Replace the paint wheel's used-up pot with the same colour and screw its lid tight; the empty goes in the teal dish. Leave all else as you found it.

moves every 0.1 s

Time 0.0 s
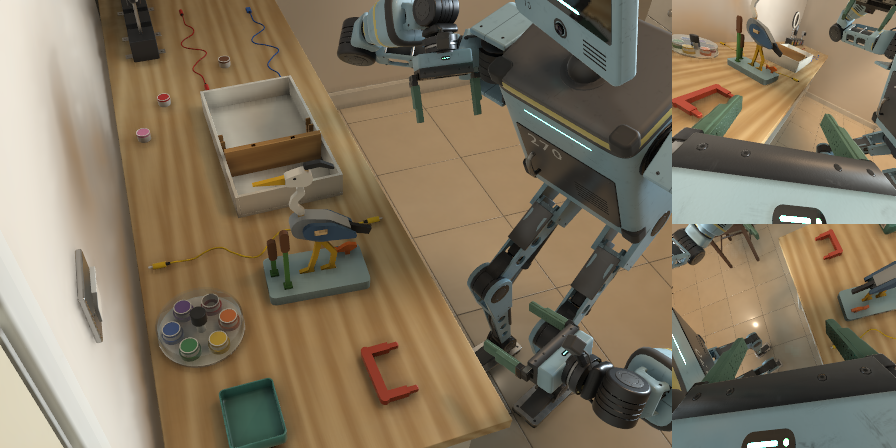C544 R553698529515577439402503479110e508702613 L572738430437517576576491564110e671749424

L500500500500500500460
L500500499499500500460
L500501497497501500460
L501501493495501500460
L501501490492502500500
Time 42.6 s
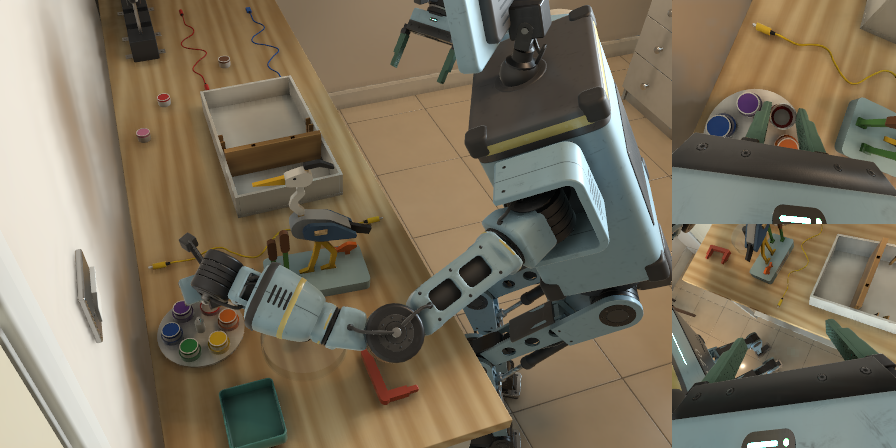C544 R540698571464577448419503559110e572702660 L432754463473581552589501545035e520725416

L510470477500493499500
L515474466500490500500
L518480458500489500500
L520488453500488500500
L521494452500486499500
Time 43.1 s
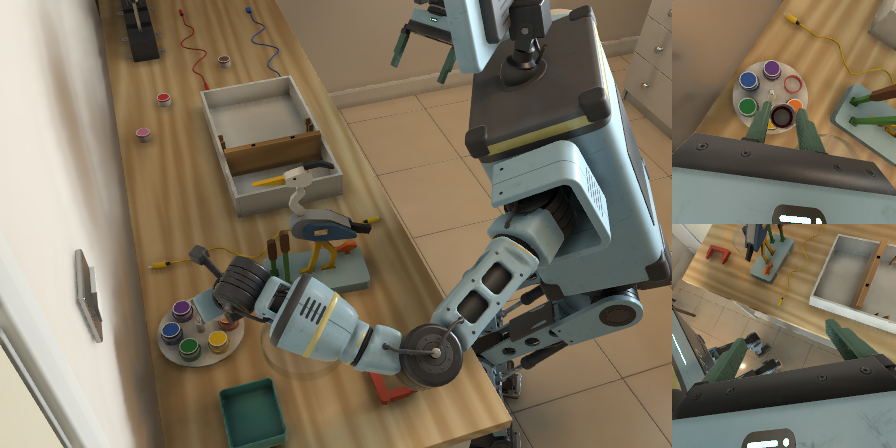C544 R540698571464577448419503559110e572702660 L440743444464581546580501560035e531719400

L521498451501486499500
L521500450501486500500
L521504450500486500500
L521507452500487500500
L519512455500488500500
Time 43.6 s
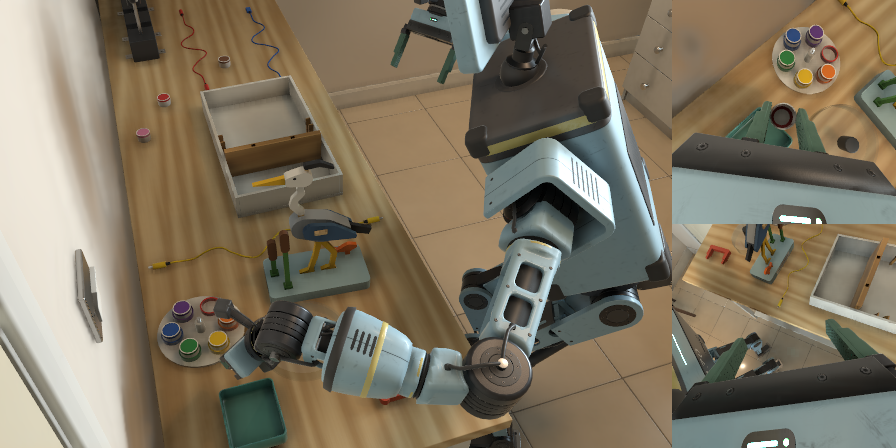C544 R540698571464577448419503559110e572702660 L453745415452581535559500581035e553709384

L517515460500489500500
L513514470500492499500
L508509481500495500500
L504505491500497500500
hold
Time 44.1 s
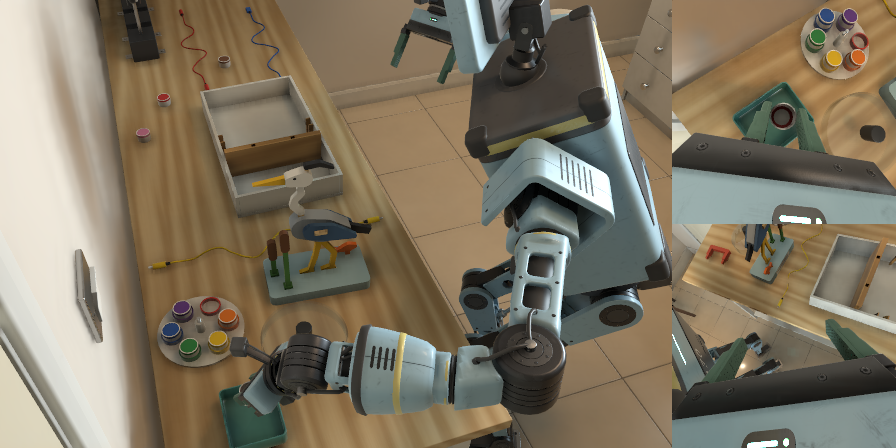C544 R540698571464577448419503559110e572702660 L458750403449581529549500587035e562696380

hold
hold
L500508497
L499516494
L499524495
L500528496
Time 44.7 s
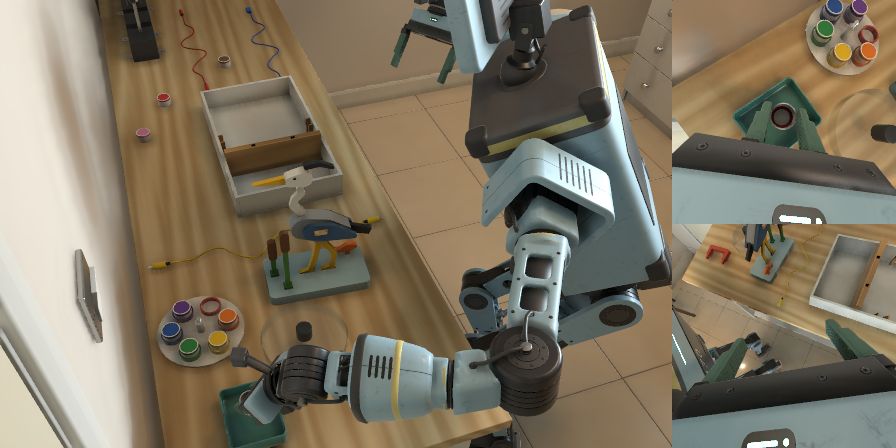C544 R540698571464577448419503559110e572702660 L458754402449581529549500587035e562698380

L500526498
L500519500
L500512500
L500506500500500500519
L500502500
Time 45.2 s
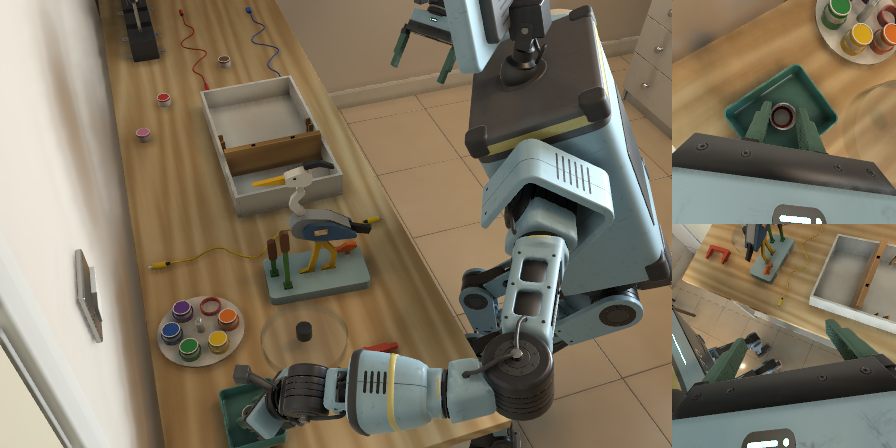C544 R540698571464577448419503559110e572702660 L458765401449581529549500587042e561702381

L500501500
hold
hold
hold
R498501505500502500460 L500495500
R495502510500504500460 L500489500
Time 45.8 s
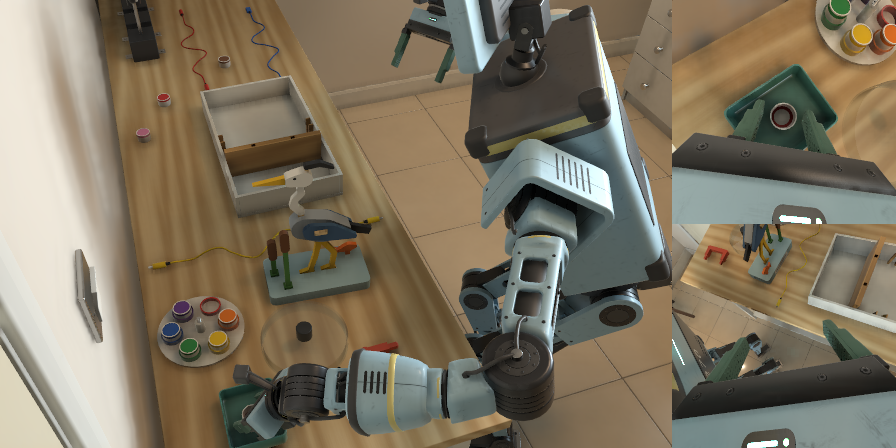C544 R539699572463578449421503561096e573702660 L458764401449581529549500587054e561702381

R490503518500506500460 L500481501
R486504526500509500461 L500476502500501500500
R482506534500513500500 L498473507499503500500
R479508540500515500500 L495474514499506499500
R476509546501517500500 L491480524500510499500
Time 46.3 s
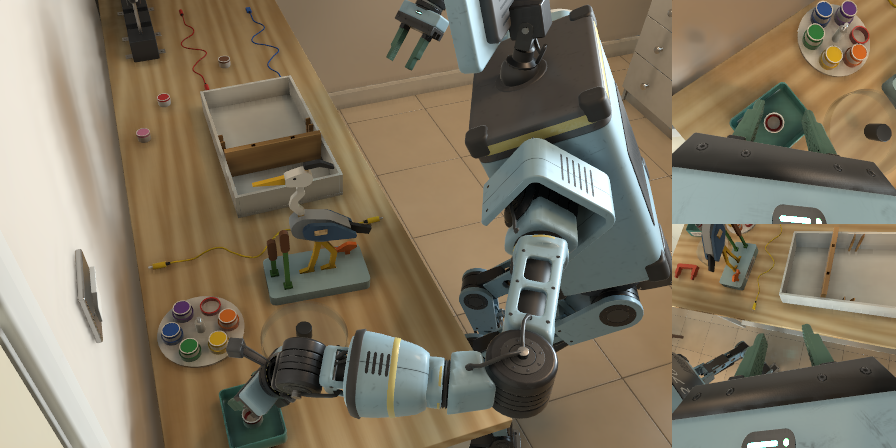C544 R529702589453578458435503576050e587704665 L456751405451581532555500584054e560700381

R474509549501518500500 L488485531500514499500e477525510
R474509549501518500500 L488488533499515499500e473524513
R475509549500518500500 L488489531499514500500
R475509549500518500500 L491494524500510500500
R475508549501518501500 L494495516500506500500
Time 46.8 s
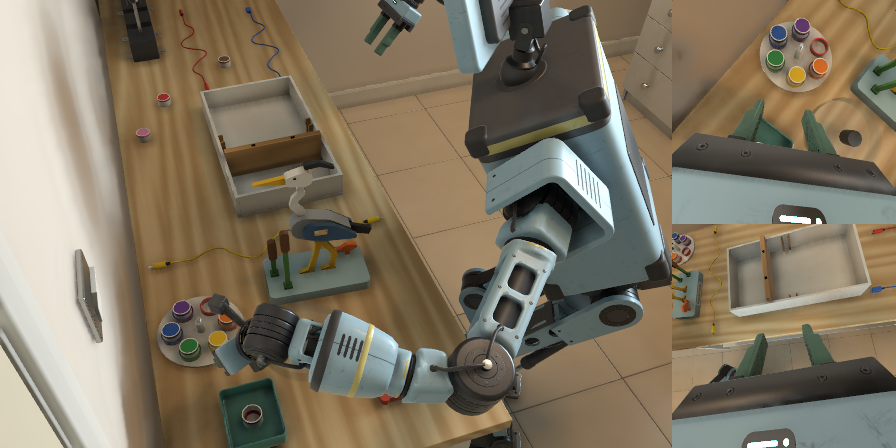C544 R515707616442578476465502593050e601703668 L450745421461582542573500569054e548712387

R475509548501518501500 L498498508500503500500
R476511548500518500500
R476513548500518500500
R476515547501518500500
R476518545501518500500e492505499
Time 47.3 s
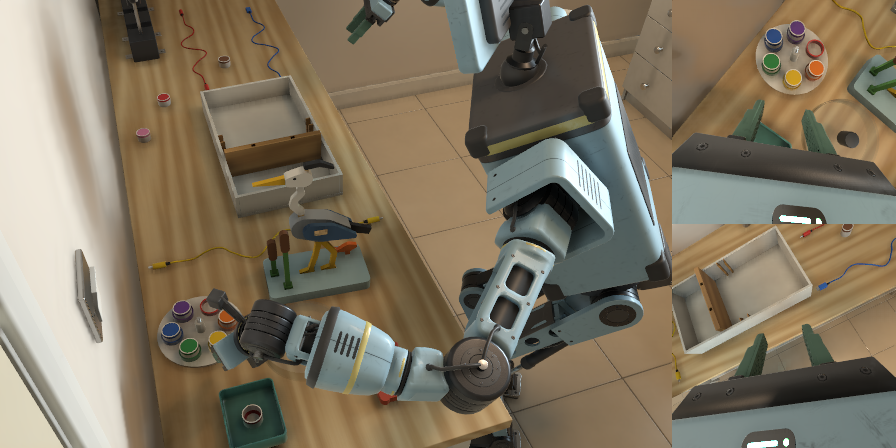C544 R502714642438578497497501600050e602704668 L450745422461582542574500567054e547713388

R476520544500518500500
R476521544500518501500
R476524543501518501500
R476524543501517500500
R477524543500517500500
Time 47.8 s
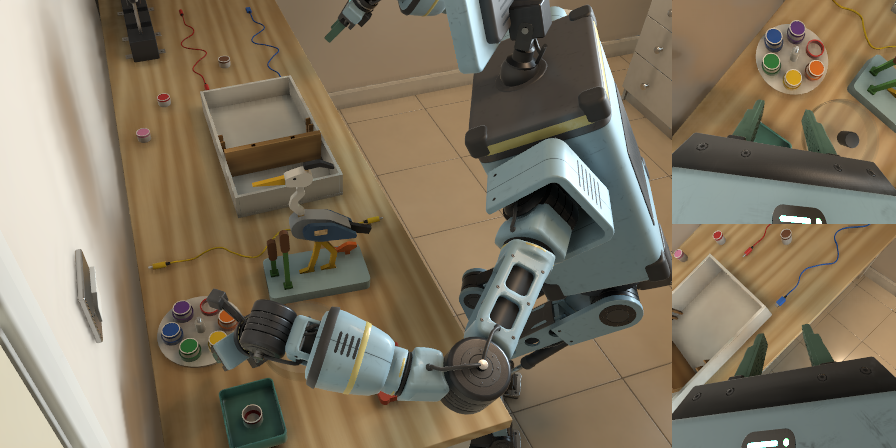C544 R489727666441578518530501595050e594709666 L450745422461582542574500567054e547713388

R477523543500517501500
R477523542501517500500
R478522540501517500500
R479520537500516501500
R482517531500513501500
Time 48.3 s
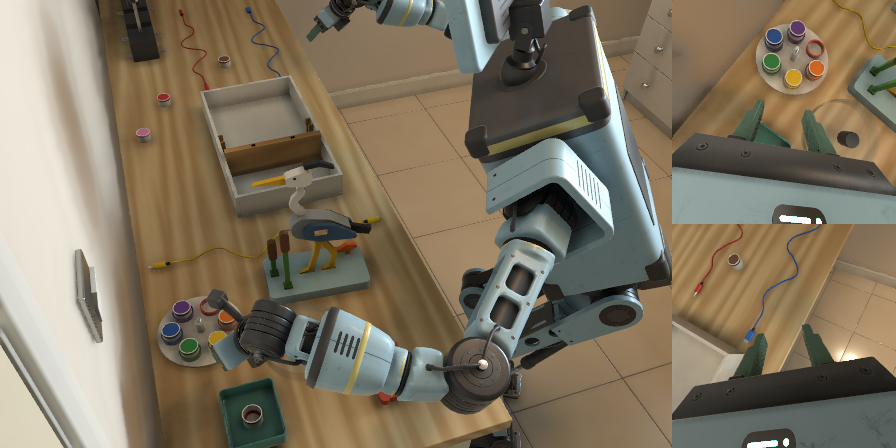C544 R477739689449578535557500582050e581716662 L450745422461582542574500567054e547713388

R485513524501510500500
R489509516501508500500
R493506510500505501500
R496503505
hold
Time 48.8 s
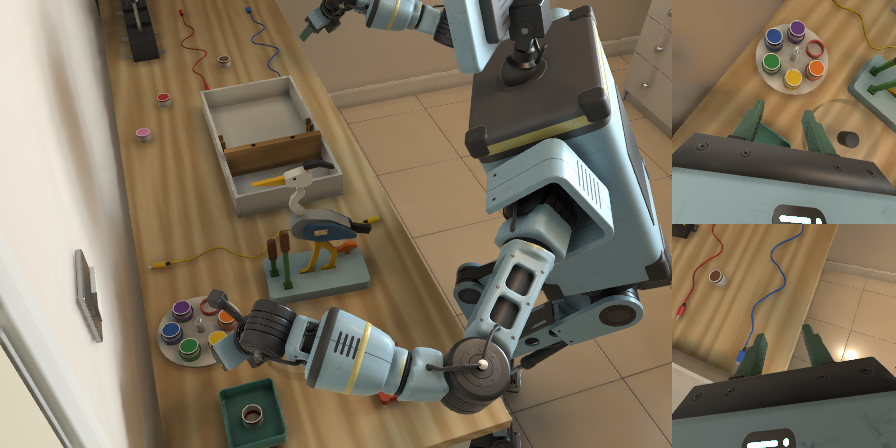C544 R473743696452578541565500576050e574717658 L450745422461582542574500567054e547713388

R499499499500500500500
hold
R500500499
B502497506
B505491515
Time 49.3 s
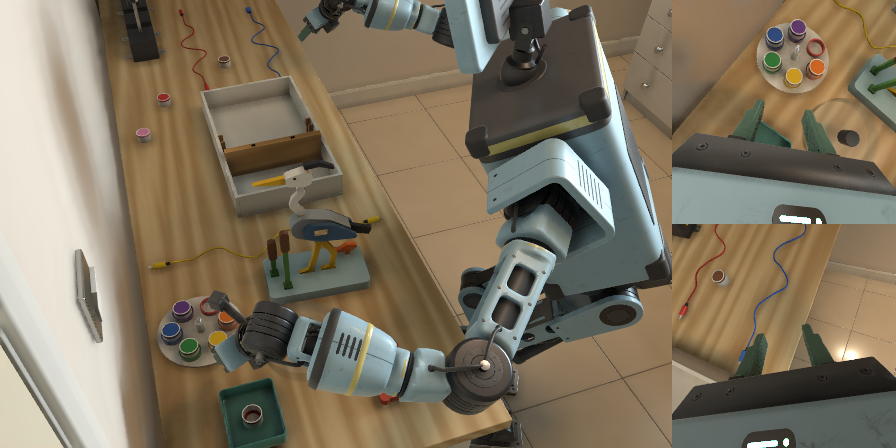C544 R472742695452578541565500576050e572717658 L450745421461582542574500568054e547713388

B510485526
B514479536
B517475544
L499500500 B519471551
B521468556
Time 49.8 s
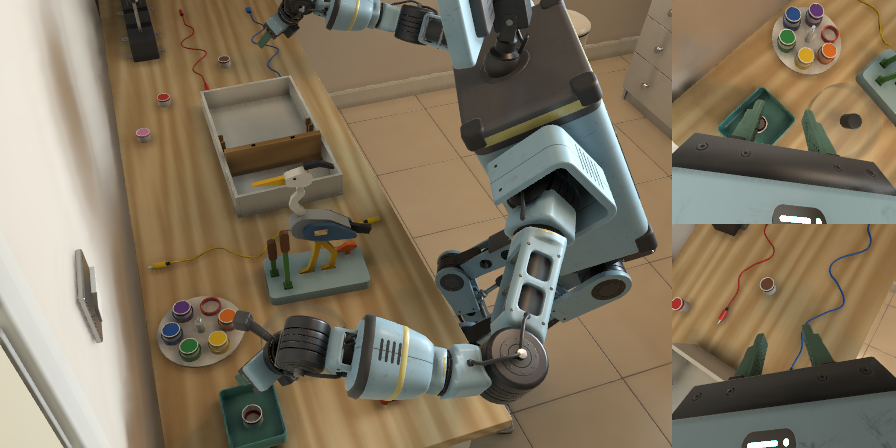C544 R439742684446578532551500586050e547717664 L462745410455582535561500579054e561713393

B523467559
B524467561
B523467560
B521469556
B519471551
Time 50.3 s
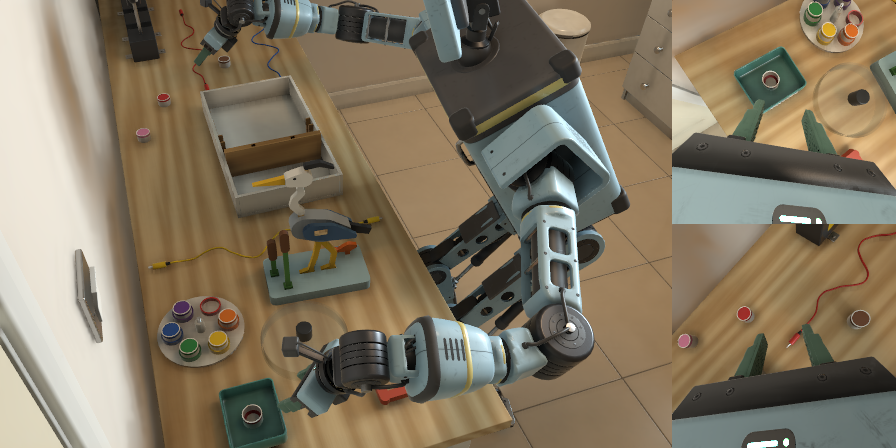C544 R397743660440578519531500595050e507717665 L480745399448582524542500591054e580713403

B517475544
B514480536
B510485527
B506491517
hold
